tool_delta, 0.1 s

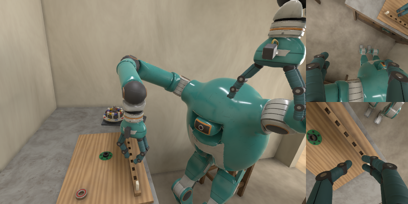R -44 367 437, 0 100 1, 94 0 -35, 22, tips 0 -20 146, 12 19 147, -12 19 147. L 279 106 353, 0 100 0, -60 0 80, 126, tips 0 75 145, 12 -74 147, -12 -74 147. Base. Camera 1286, 3 34 94, 100 -8 0

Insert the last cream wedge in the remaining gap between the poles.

R466533521500499494501t500500500m500500500 L500500500500500500500 B500500500
